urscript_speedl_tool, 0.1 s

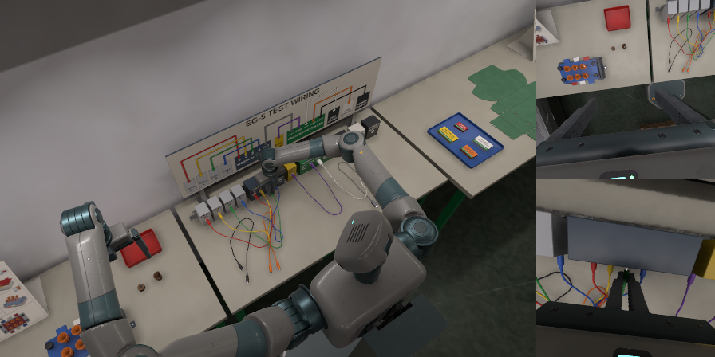R -42 1458 944, 0 100 1, 85 0 52, 11. L -439 971 393, 0 100 0, 85 0 53, 128. Base. Camera 1513, -3 82 57, 100 4 0

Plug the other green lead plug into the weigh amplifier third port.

speedl(in_tool([0.039, 0.006, -0.002, 0.00, 0.00, 0.00]), a=5) # right
rq_move(255) # right
speedl(in_tool([0.000, 0.000, 0.000, 0.00, 0.00, 0.00]), a=5) # left
rq_move(0) # left
set_base([0.000, 0.000, 0.00])
